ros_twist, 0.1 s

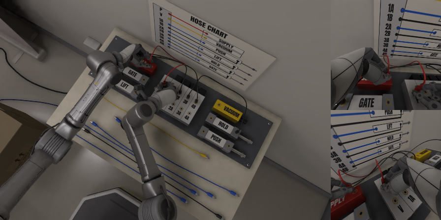R 832 81 70, 51 42 -75, 64 -77 1, 0, tips 17 40 134, 18 62 136, 7 49 67, -11 47 60. L 874 182 92, 17 -64 -75, -97 -26 0, 0, tips 17 -40 134, 17 -62 137, 7 -49 67, -11 -46 60. Base. Camera 529 -104 1087, 20 12 -97, 51 -86 0

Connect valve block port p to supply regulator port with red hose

right_twist: {linear: {x: 0.000, y: 0.000, z: 0.000}, angular: {x: 0.00, y: 0.00, z: 0.00}}
right_gripper: {position: 0.000}
right_thumb: {thumb_x: 0.000, thumb_y: 0.000, thumb_z: 0.000}
right_index: {index_x: 0.000, index_y: 0.000, index_z: 0.000}
right_middle: {middle_x: 0.000, middle_y: 0.000, middle_z: 0.000}
right_ring: {ring_x: 0.000, ring_y: 0.000, ring_z: 0.000}
left_twist: {linear: {x: -0.007, y: 0.001, z: -0.011}, angular: {x: 0.00, y: 0.00, z: 0.00}}
left_gripper: {position: 0.000}
left_thumb: {thumb_x: 0.000, thumb_y: 0.000, thumb_z: 0.000}
left_index: {index_x: 0.000, index_y: 0.000, index_z: 0.000}
left_middle: {middle_x: 0.000, middle_y: 0.000, middle_z: 0.000}
left_ring: {ring_x: 0.000, ring_y: 0.000, ring_z: 0.000}
cmd_vel: {linear: {x: 0.000, y: 0.000}, angular: {z: 0.00}}
